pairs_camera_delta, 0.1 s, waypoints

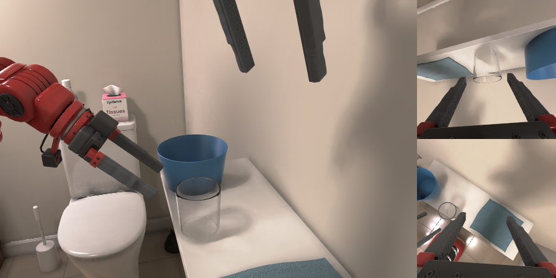R 73 -80 347, 35 72 60, 68 25 -69, 80. L -95 65 555, 77 58 25, -2 -37 93, 80. Camera 379, -2 -93 -37

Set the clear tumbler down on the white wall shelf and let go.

R: position x=+0 y=+0 z=+0 rotation rx=+0.0 ry=+0.0 rz=-0.1 | L: position x=-1 y=-1 z=+0 rotation rx=+0.0 ry=-0.1 rz=+0.0
